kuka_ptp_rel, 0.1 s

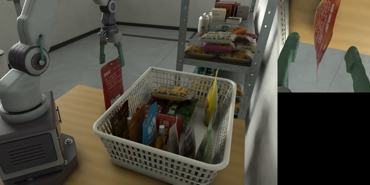R joints -37 28 109 0 43 -6, 316 239 225, 0 0 -100, -68 73 0, 80. Camera 113 -592 560, 31 81 -49, 93 -36 -1

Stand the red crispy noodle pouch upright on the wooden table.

PTP_REL {A1 0.00, A2 -1.88, A3 -1.60, A4 0.01, A5 3.49, A6 -0.01}
